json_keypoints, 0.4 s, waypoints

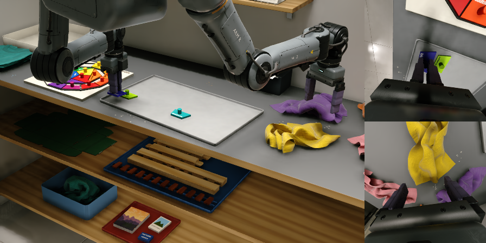R 606 -236 124, 0 0 -100, 15 99 0, 94. L 274 378 55, 0 0 -100, 94 34 0, 13. Base. Camera -629 -980 768, 59 66 -46, 75 -66 2
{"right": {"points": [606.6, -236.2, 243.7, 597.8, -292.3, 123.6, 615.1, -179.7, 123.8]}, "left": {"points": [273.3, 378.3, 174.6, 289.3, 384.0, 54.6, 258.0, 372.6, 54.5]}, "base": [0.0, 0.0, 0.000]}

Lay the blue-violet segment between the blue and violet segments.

{"right": {"points": [606.9, -236.1, 243.8, 598.2, -292.2, 123.7, 615.5, -179.5, 123.9]}, "left": {"points": [273.1, 408.4, 194.2, 281.7, 414.2, 74.3, 265.5, 402.5, 74.2]}, "base": [-0.1, 0.0, 0.000]}
